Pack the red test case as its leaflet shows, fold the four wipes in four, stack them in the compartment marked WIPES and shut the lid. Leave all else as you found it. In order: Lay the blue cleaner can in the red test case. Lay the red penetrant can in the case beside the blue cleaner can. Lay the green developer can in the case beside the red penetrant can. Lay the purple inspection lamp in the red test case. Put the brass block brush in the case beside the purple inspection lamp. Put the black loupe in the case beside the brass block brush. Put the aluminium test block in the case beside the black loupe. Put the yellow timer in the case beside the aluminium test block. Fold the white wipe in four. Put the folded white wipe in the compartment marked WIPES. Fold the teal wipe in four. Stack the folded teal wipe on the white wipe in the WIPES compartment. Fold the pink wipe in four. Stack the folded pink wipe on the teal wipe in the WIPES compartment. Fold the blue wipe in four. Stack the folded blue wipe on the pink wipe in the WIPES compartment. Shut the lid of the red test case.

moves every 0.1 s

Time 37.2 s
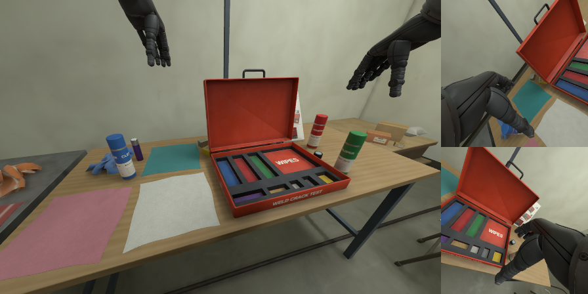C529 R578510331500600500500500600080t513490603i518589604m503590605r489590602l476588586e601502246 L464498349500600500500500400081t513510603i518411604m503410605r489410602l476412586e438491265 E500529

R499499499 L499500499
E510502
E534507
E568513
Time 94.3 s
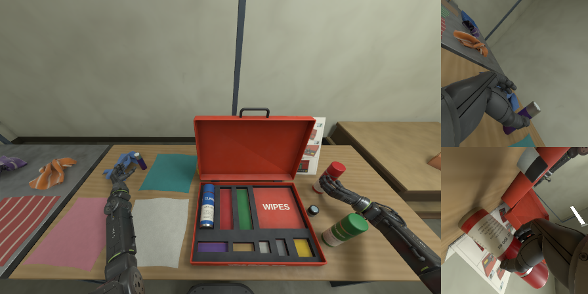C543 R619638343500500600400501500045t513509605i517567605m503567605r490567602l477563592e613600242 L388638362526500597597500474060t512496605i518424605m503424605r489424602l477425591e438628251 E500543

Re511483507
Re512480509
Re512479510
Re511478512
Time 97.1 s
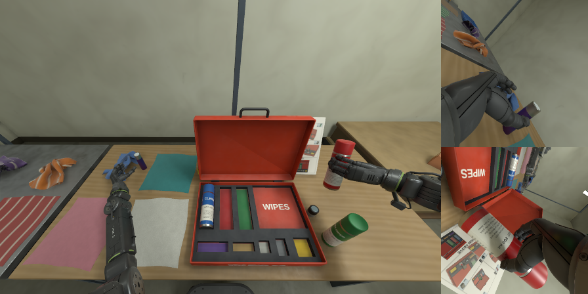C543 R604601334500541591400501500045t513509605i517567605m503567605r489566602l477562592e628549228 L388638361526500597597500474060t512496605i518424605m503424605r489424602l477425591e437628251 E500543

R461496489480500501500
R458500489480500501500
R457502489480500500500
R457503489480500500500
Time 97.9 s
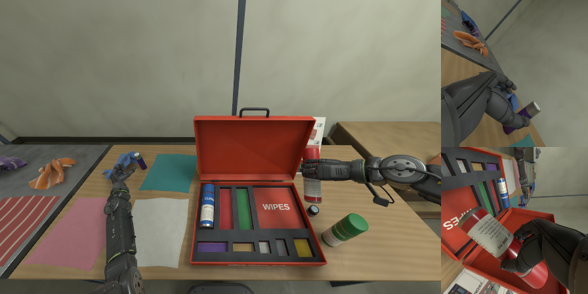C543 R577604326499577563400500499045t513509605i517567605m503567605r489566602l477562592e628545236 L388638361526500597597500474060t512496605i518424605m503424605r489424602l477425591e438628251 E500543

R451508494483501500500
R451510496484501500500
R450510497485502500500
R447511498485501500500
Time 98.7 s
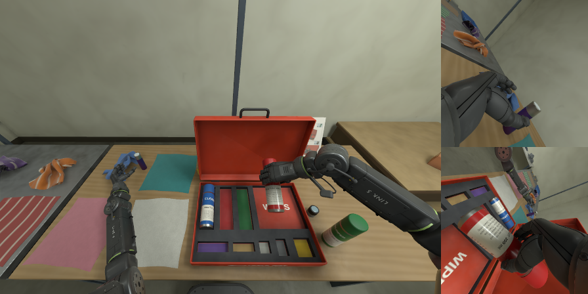C543 R543613323500595531400500500045t512509605i517567605m503567605r489566602l477562592e616587259 L388638361526500597597499474060t512496605i518424605m503424605r489424602l477425591e438628251 E500543

R444512495485500500500e470511546
R445512496485500500500e472501545
R447514496486500500500e471497543
R448517497487500500500e467502538
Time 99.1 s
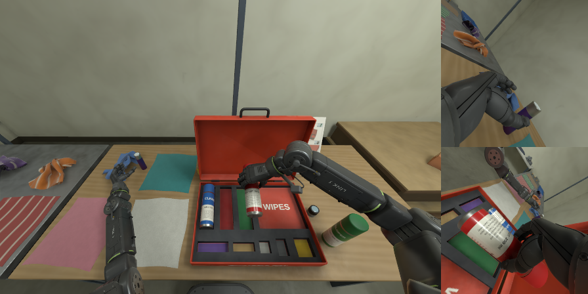C543 R525617321500599514400500500045t512509605i517567605m503567605r489567602l477562592e606589274 L388638361526500597597500474060t512496605i518424605m503424605r489424602l477425591e438628250 E500543

R451521498488500500500e464510531
R456526500490500501500e464515523
R464532501493500501500
R473538502496500501500
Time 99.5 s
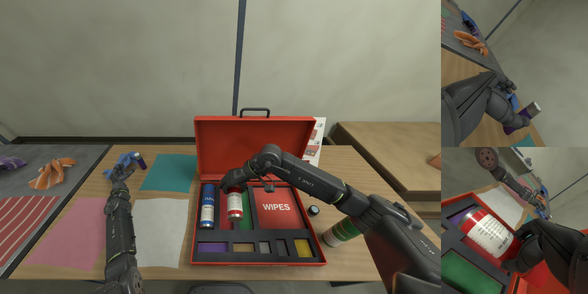C543 R512624321500600503400500500045t512509605i517567605m503567605r489567602l477562592e595593283 L388638361526500597597499474060t512496605i518424605m503424605r489424602l477425591e438628250 E500543

R482540502498500501500
R491536501
R497527501
R500516500
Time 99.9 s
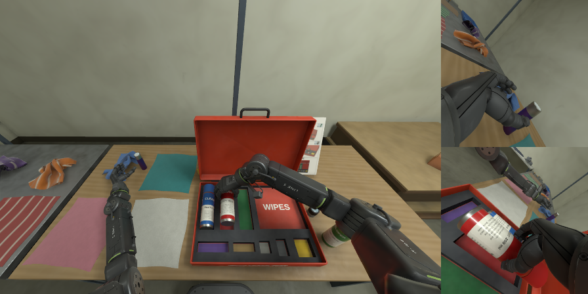C543 R506638322500600500400500500045t512509605i517567605m503567605r489567602l477562592e590598283 L388638361526500597597499474060t512496605i518424605m503424605r489424602l477425591e438628250 E500543

hold
hold
R500499499500500500500
hold
R500499499
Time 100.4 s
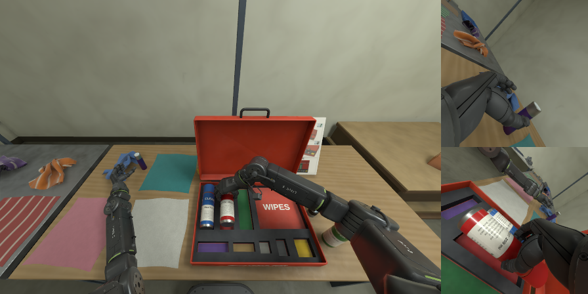C543 R506640322499600500400499500045t512509605i517567605m503567605r489567602l477562592e590599282 L388638361526500597597499474060t512496605i518424605m503424605r489424602l477425591e438628251 E500543

R500501499
R501504500t501538488l499498500
R501508500
R501510501499500500500
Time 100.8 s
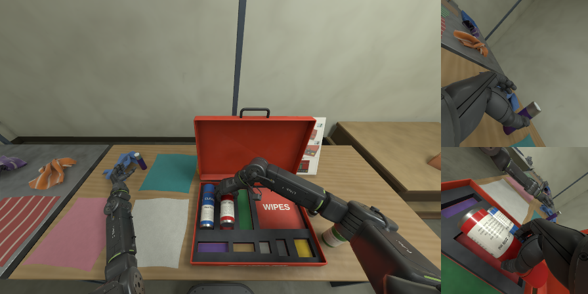C543 R506642322499600500400499500045t512509605i517567605m503567605r489567602l476562592e589600282 L388638361526500597597499474060t512496605i518424605m503424605r489424602l477425591e438628251 E500543

R500512501
R500513501
R501513501
R501513500i501479495l501499500
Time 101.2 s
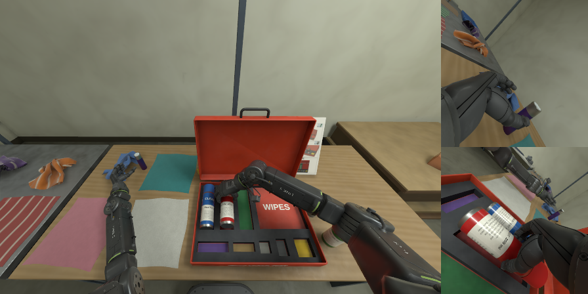C543 R506646323499600499400499500045t512509605i517567605m503567605r489567602l476562592e588601281 L388638361526500597597499474060t512496605i518424605m503424605r489424602l477425591e438628251 E500543

R501512500
R500511499
R500510499
R500509499
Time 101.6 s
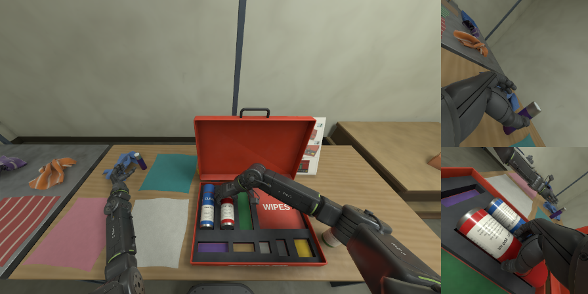C543 R506651323499600499400499500045t512509604i519566605m504567605r489567602l477563592e587602281 L388638361526500597597499474060t512496605i518424605m503424605r489424602l477425591e438628251 E500543

R500507499t502539488l499498500
R500506499
hold
hold
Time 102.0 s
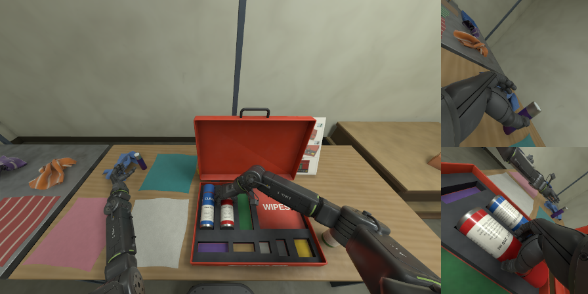C543 R506653323499600499400499500045t512509605i519566605m504567605r489566602l476562592e587603280 L388638361526500597597499474060t512496605i518424605m503424605r489424602l477425591e438628251 E500543

hold
R501500499t502532493i499484497m500490498r500495499l500499500
Rt500513499i500494499m500496499r500498500
Rt500499500i500501500m500501500r500501500l500501500
Rr500501500
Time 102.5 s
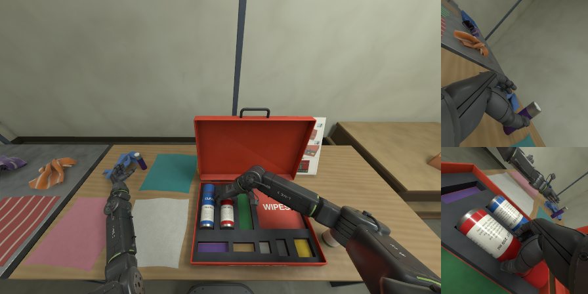C543 R506653323499600499400499500048t513507605i518567605m503568605r489567602l477563592e587603280 L388638361526500597597499474060t512496605i518424605m503424605r489424602l477425591e438628251 E500543

Rt500499500i500502500m500502500r500502500l500502500
Rt500499500i500502500m500502500r500503500l500503500
Rt500495499i500505500m500505500r500505500l500506500
Rt500496500i500505500m500506500r500505500l500508500
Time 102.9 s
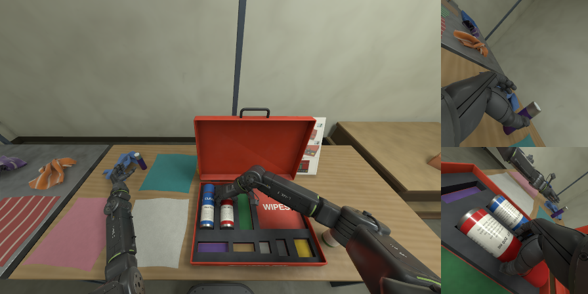C543 R506653323500600499400500500053t513505604i518571605m503571605r489571602l477567592e587603280 L388638361526500597597499474060t512496605i518424605m503424605r489424602l477425591e438628251 E500543

Rt500499500i500503500m500503500r500503500
Rt500502500i499500500m500499500r500501500
Rt500503500
Rm500499500l500501500
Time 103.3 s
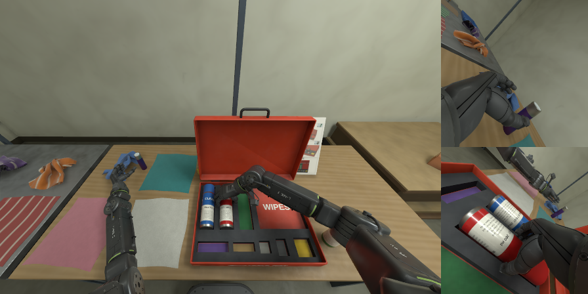C543 R506653323500600499400500500055t513505604i517573605m503573605r489573602l477574592e587603280 L388638361526500597597499474060t512496605i518424605m503424605r489424602l477425591e438628251 E500543

hold
Rt500501500
Rl500501500
R500497499
R500492499
R500484499
R500476499
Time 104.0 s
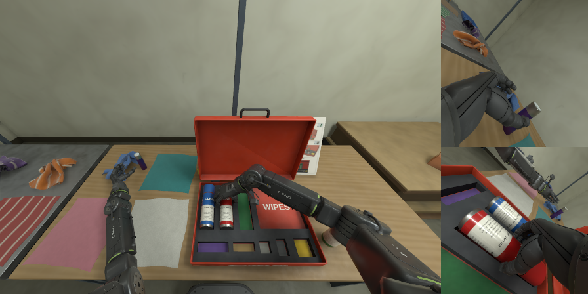C543 R506651323499600499400499500055t513506604i517573605m503573605r489573602l477575592e587603281 L388638361526500597597499474060t512496605i518424605m503424605r489424602l477425591e438628251 E500543

R500471499501499500500t500495500i500505500m500505500r500505500l500504498
R502470499503499500500t500493500i500507500m500508500r500508500l500507497
R504472499506499500500l500505498
R507477498511499501500t500496500i500503500l500501500
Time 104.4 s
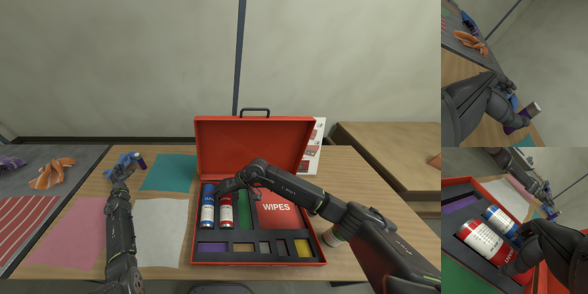C543 R506642323500600502400500499067t513500604i517579605m503580605r489580602l477580589e590600282 L388638361526500597597499474060t512496605i518424605m503424605r489424602l477425591e438628251 E500543

R510483497515499501500
R513488496519498502500l500501500
R515490496521498502500
R515492497522498502500
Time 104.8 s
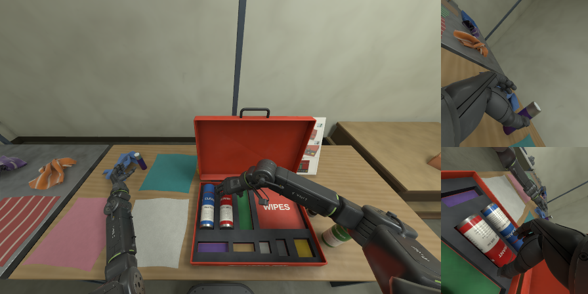C543 R509637323498598518400498498070t513498604i517581605m503581605r489581602l477581590e596598277 L388638361526500597597499474060t512496605i518424605m503424605r489424602l477425591e438628251 E500543

R515492497522498502500
R515493497522498502500e523495478
R515493496523498502500e522494477
R515493496523498502500
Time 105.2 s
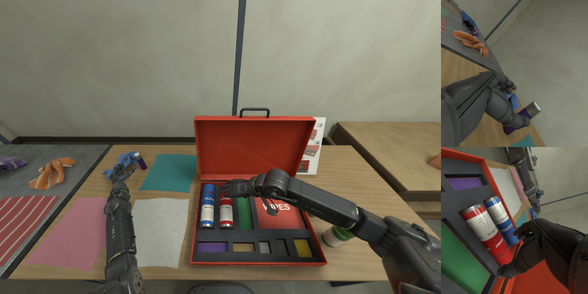C543 R515634324495589545400497495070t513498604i517581605m503581605r489581602l477581589e604597270 L388638361526500597597499474060t512496605i518424605m503424605r489424602l477425591e438628251 E500543

R515493496523498502500
R515493496523498502500
R516494495523499501500t500495500i500505500m500505500r500505500l500504498
R519494492522500501500t500492499i500509499m500509500r500509500l500507496
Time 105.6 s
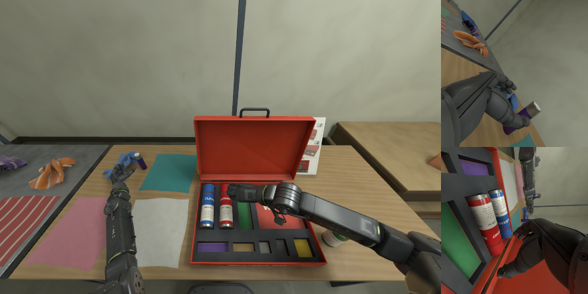C543 R520632323492574566400496492073t513496605i518582606m503582605r489583602l477582589e610596261 L388638361526500597597500474060t512496605i518424605m503424605r489424602l477425591e438628251 E500543

R524496487522502500500r500507500e515504453
R530497480522504499500e512509438
R535498473522506498500l499502499e503517418
R539499470521508498500e492521403
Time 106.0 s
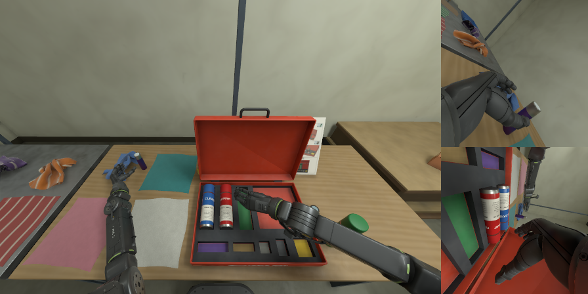C543 R528630319494556583400498494080t513490603i517588605m503589605r489590602l477587586e614598243 L388638361526500597597500474060t512496605i518424605m503424605r489424602l477425591e438628251 E500543

R543500468520510497500e482517395
R546501468520511497500e476507397
R547502467520512496500e474495405
R547502468520512496500
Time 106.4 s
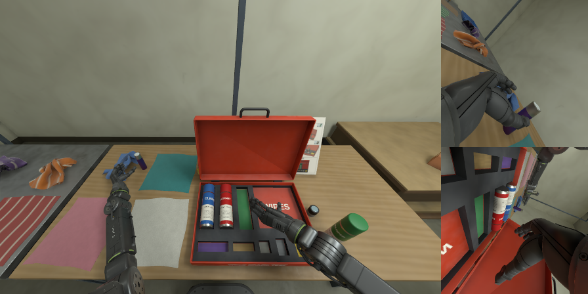C543 R542629309503536593400500504080t513490603i517588605m503589605r489590602l476588586e609601211 L388638362526500597597500474060t512496605i518424605m503424605r489424602l477425591e438628251 E500543

R546502469518513496500
R544502471516515496500
R542502474513518496500
R540503479510521496500e458496453
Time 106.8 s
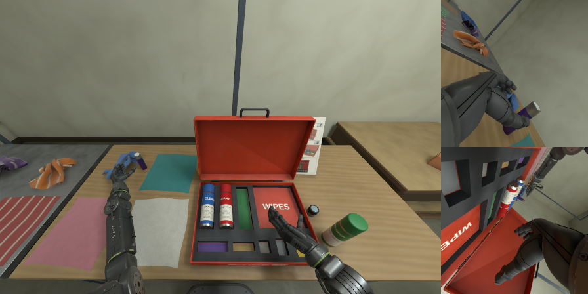C543 R556629300518518597402502518080t513490603i517588605m503589605r489590602l476588586e600596190 L388638362526500597597500474060t512496605i518424605m503424605r489424602l477425591e438628251 E500543

R538504483508522497500
R536504485506523497500
R535504486505523498500e454505473
R535503486505524498500e455506477
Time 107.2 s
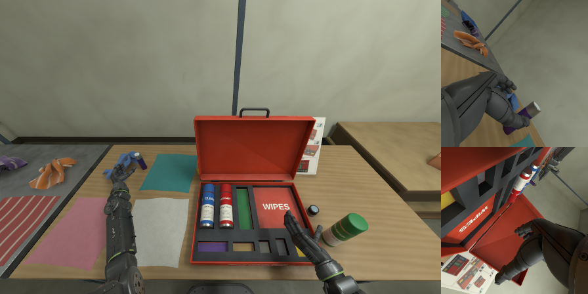C543 R569629295542509590409503542080t513490603i517588605m503589605r489590602l476588586e587596178 L388638362526500597597500474060t512496605i518424605m503424605r489424602l477425591e438628251 E500543

R536503486505524498500e458506483
R536503486505523498500
R535504486505522498500
R534506484504519498500e473504493
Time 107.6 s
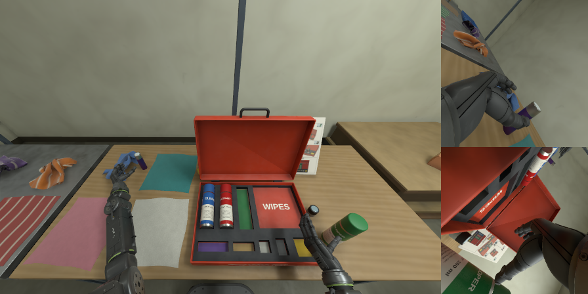C543 R582630290563503577423501563080t513490603i517588605m503589605r489590602l476588586e574598173 L388638362526500597597499474060t512496605i518424605m503424605r489424602l477425591e438628252 E500543

R531507483503516498500e484500494
R527508482502511499500e496495495
R521507484502507499500
R513505489
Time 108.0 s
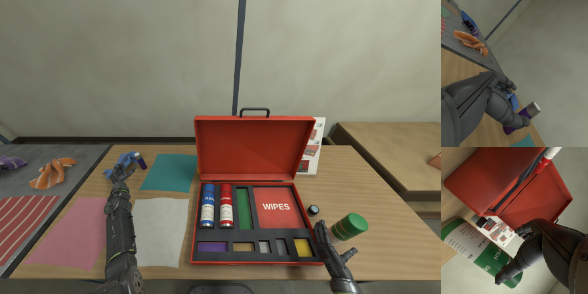C543 R591632285574500567433500574080t513490603i517588605m503589605r489590602l476588586e571597172 L388638362526500597597499474060t512496605i518424605m503424605r489424602l477425591e438628251 E500543

hold
hold
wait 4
R500500500
hold
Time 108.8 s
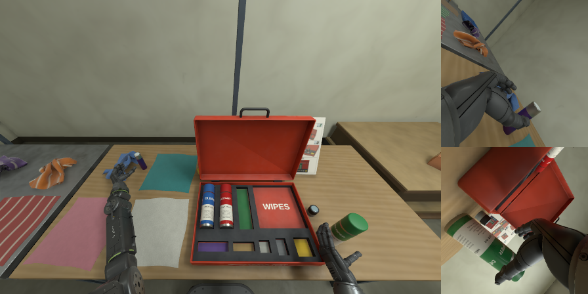C543 R593633283575499566434500575080t513490603i517588605m503589605r489590602l476588586e572596171 L388638362526500597597500474060t512496605i518424605m503424605r489424602l477425591e438628252 E500543

hold
R503503502t500501501i500498501m500498500r500499500l500499501
R506506504t500504501i500495501m500495500r500496500l500497502
R510509508499501501500t500505501m500495500
R513511510t500505501i500496500m500495500r500496500l500497502
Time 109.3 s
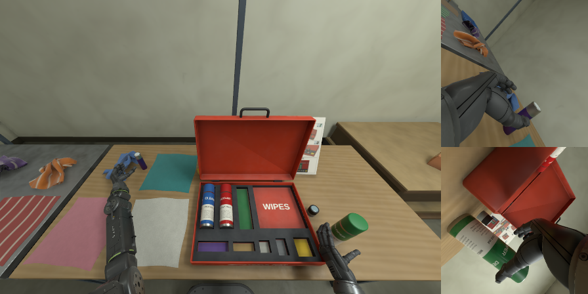C543 R595635285575500566434500575079t513493604i517583606m503585605r489586603l476585587e573597173 L388638362526500597597499474060t512496605i518424605m503424605r489424602l477425591e438628252 E500543

R516512512i500497500m500495500r500496500l500496502
R517511513r500496500
R515508512
R513505510
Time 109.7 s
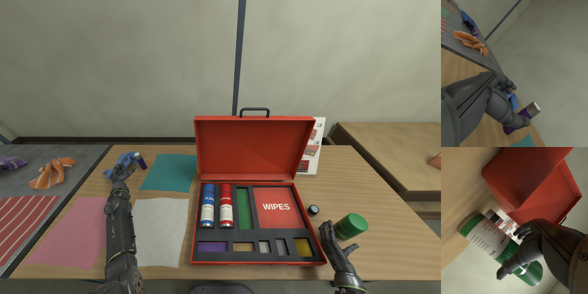C543 R600638289575500566434500575072t513496605i517580606m503581605r489582602l476582589e576601177 L388638362526500597597500474060t512496605i518424605m503424605r489424602l477425591e438628251 E500543

R508502507t500501500i500501500
Rt500507501i500496500m500497500
Rt500500499i500500499m500501500
Rt500506500i500497500m500498500
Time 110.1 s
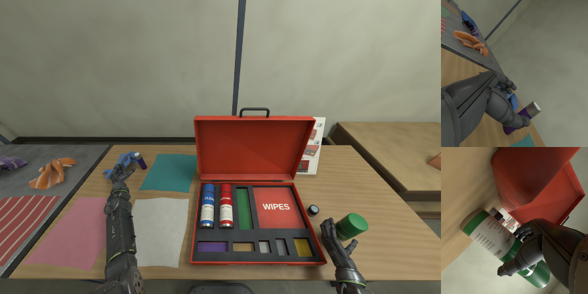C543 R602639291575501566434501575066t513500605i517578605m503579605r489581602l476582589e578602179 L388638362526500597597500474060t512496605i518424605m503424605r489424602l477425591e438628251 E500543

Rt500498499i500502500m500501500
Rm500501500
Rt500502500i500496500m500495500r500496500l500497501
Rt500504500i500496500m500495500
Ri500496500m500495500r500496500
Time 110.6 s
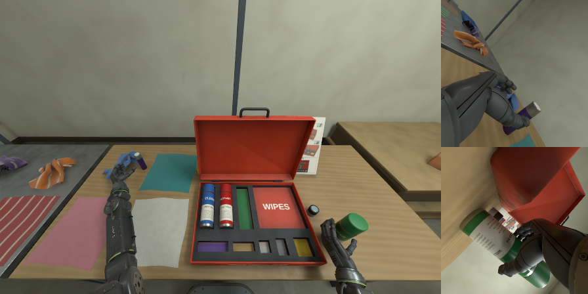C543 R602639291575501566434500575060t513503605i517576605m503575605r489578602l476579590e578602179 L388638362526500597597500474060t512496605i518424605m503424605r489424602l477425591e438628251 E500543

Rt500503500i500496500m500495500r500496500l500495502
Rt500503500i500496500m500495500r500496500l500490502
Rt500503500i500496500m500495500r500496500
Rt500503500i500496500m500495500r500496500
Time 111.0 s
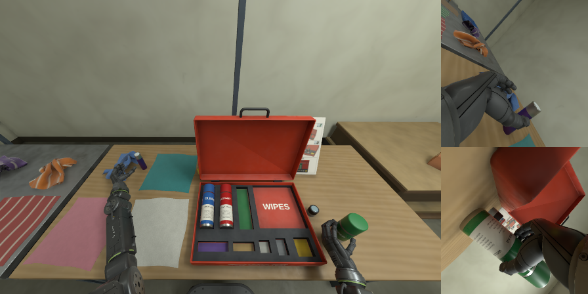C543 R602639291575501566434501575052t513506605i517571605m503570605r489573602l477569592e578602178 L388638362526500597597499474060t512496605i518424605m503424605r489424602l477425591e438628251 E500543

Rt500503500i500496500m500495500r500496500l500497500
Rt500503500i500495500m500501500r500495500l500497500
Rt500499500r500495500l500497500
Rt500506500m500497500r500493500
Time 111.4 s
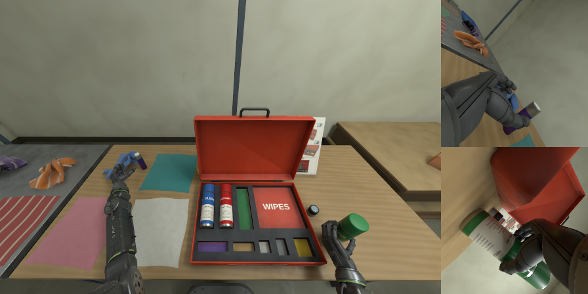C543 R602639291575501566434501575050t513506605i517568606m503570605r489568603l477566592e578602178 L388638362526500597597499474060t512496605i518424605m503424605r489424602l477425591e438628251 E500543

Rt501521498i500490499m500492499r500495500
Rt502536492i500484497m500489498r500496499
Rt503538489i500482496m500490497r501495499
Rt503539489i500480496m500488497l500498500
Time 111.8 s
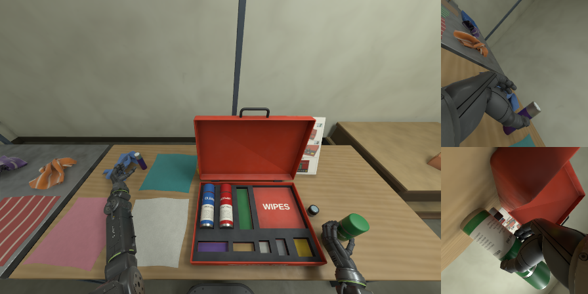C543 R602639291575500566434501575045t513509605i517568605m503568605r489567602l477565592e578602179 L388638362526500597597499474060t512496605i518424605m503424605r489424602l477425591e438628251 E500543

R500500499i500479495m500487497l500497500
Rt502537489
Rl500499500
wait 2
R500491500
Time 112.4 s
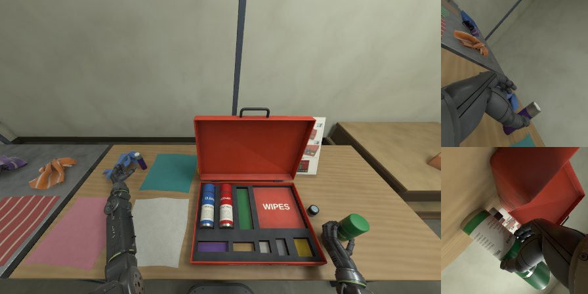C543 R602639291575501566434501575045t513509605i518567605m503567605r490567602l477564592e578602178 L388638362526500597597499474060t512496605i518424605m503424605r489424602l477425591e438628251 E500543

R500482500
R500470502501499500500
R498463504500498501500
R497462508499495501500
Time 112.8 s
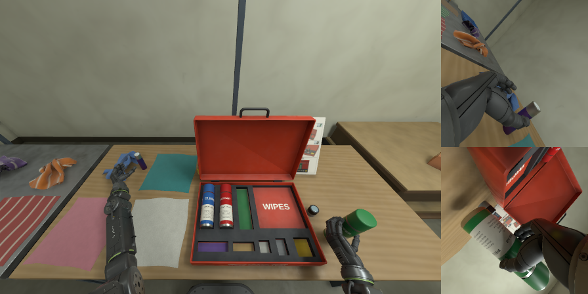C543 R602630292574501567433500574045t515509605i518567605m503567605r490567602l477564592e576601176 L388638362526500597597500474060t512496605i518424605m503424605r489424602l477425591e438628251 E500543

R494467512496491502500
R492475517494487503500
R491481520493484504500
R490486522492483504500
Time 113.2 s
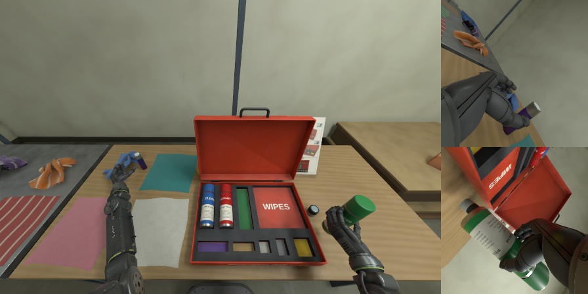C543 R599622298564509576423502564045t515509605i518567605m503567605r490567602l477564592e582598177 L388638362526500597597500474060t512496605i518424605m503424605r489424602l477425591e438628251 E500543

R490488523491482504500t499538488m501488497r500495499l500499500
R489489524491482504500
R489489523491482504500
R489490523490483504500
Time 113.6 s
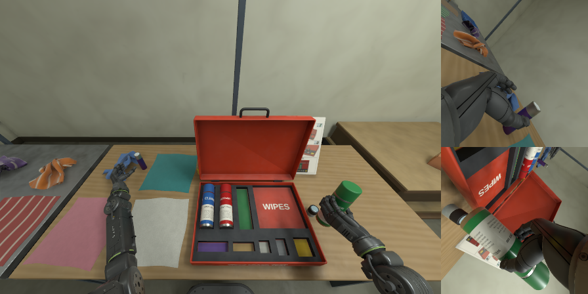C543 R595619305549518585413504549045t514509605i518567605m504567605r490567602l477563592e599591185 L388638362526500597597500474060t512496605i518424605m503424605r489424602l477425591e438628251 E500543

R488490523490483504500
R485491522489485504500e546466541
R480493519487487504500
R475495515484491504500
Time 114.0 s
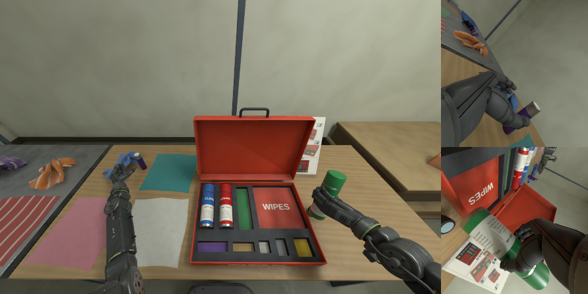C543 R589617313531534589405505531045t514509605i518567605m504567605r490567602l477563592e614580197 L388638362526500597597500474060t512496605i518424605m503424605r489424602l477425591e437628251 E500543

R471496511482493504500
R468497509481495504500
R468498508481496504500
R468499508481497504500
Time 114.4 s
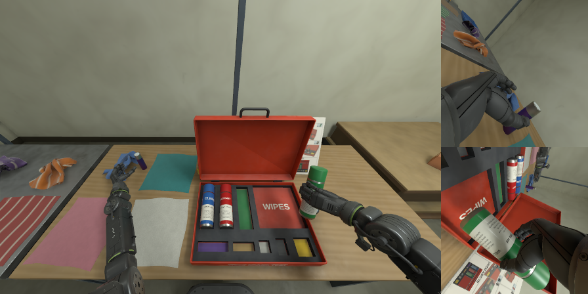C543 R579618316524553581403507524045t514509605i518567605m504567605r490567602l477563592e615589205 L388638362526500597597500474060t512496605i518424605m503424605r489424602l477425591e438628251 E500543

R467499508480497504500
R467499508480497504500t499538489l501499500
R466499508480496504500e518486556
R467499508480496504500
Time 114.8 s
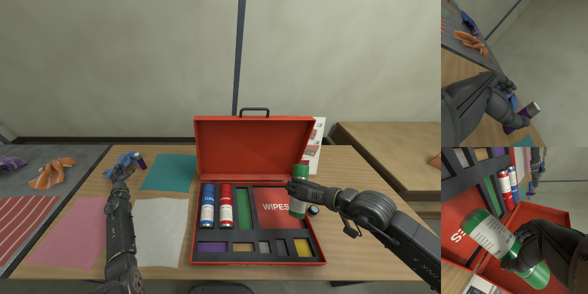C543 R568618319518571568402507519045t513509605i518567605m504567605r490567602l477564592e619589221 L388638362526500597597500474060t512496605i518424605m503424605r489424602l477425591e437628251 E500543

R468500507480497503500
R469500507480497503500
R468501507480497504500
R466502507480496504500e484519551
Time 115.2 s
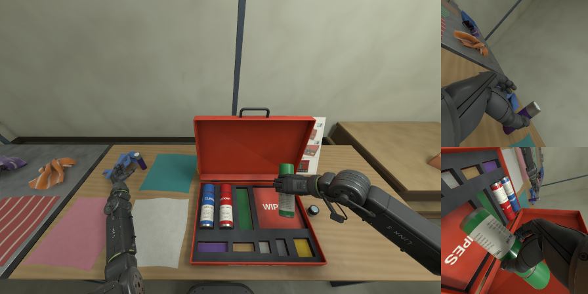C543 R558620321513586550401507514045t513509605i518567605m504567605r490567602l477564592e620588239 L388638361526500597597500474060t512496605i518424605m503424605r489424602l477425591e438628251 E500543

R463503507480496504500e478522550
R460507506480495504500e477517550
R457510504481495505500e477512548
R456514502481495505500e478507545
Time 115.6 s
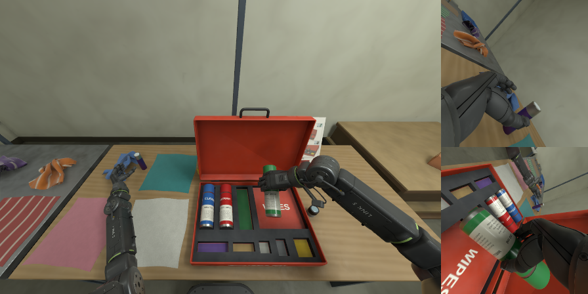C543 R546623322508594532401506508045t513509605i518567605m504567605r490567602l477564592e614595255 L388638361526500597597499474060t512496605i518424605m503424605r489424602l477425591e438628251 E500543

R456516501481496504500e478503543
R457518501482496504500e477501541
R460521501483496504500e477501537
R466526502486497504500e477505528
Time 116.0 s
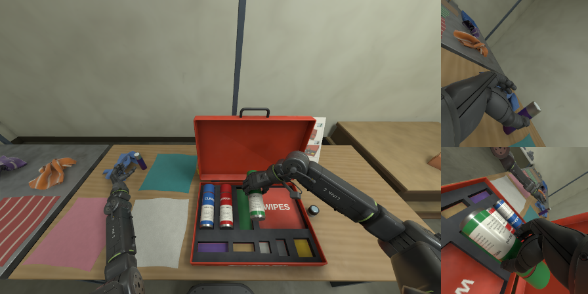C543 R531630322502600509400502502045t513509605i518567605m504567605r489567602l477564592e606595268 L388638361526500597597499474060t512496605i518424605m503424605r489424602l477425591e438628251 E500543

R474530502489498503500
R484530502493498502500
R492527501
R497518500
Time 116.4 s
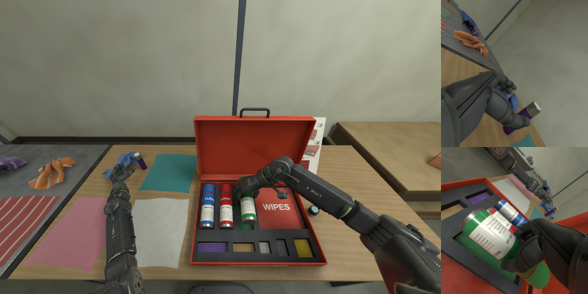C543 R525640323500600501400500500045t512509605i518567605m504567605r489567602l477564592e600599272 L388638361526500597597499474060t512496605i518424605m503424605r489424602l477425591e438628250 E500543

Rt502538489i499480496l500499500
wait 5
R500498499
hold
hold
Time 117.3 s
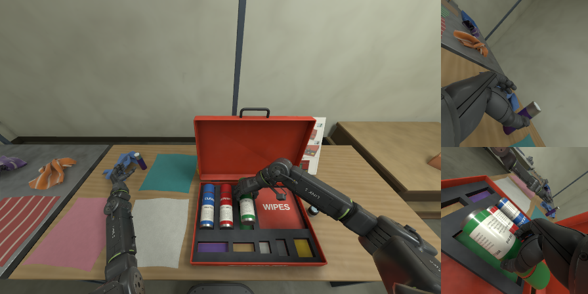C543 R525642323500600501400500500045t513509605i517567605m504567605r489567602l477564592e600600272 L388638361526500597597499474060t512496605i518424605m503424605r489424602l477425591e438628251 E500543

R499501498499500500500
R499504498
R499508498498499500500
R499511499498498500500
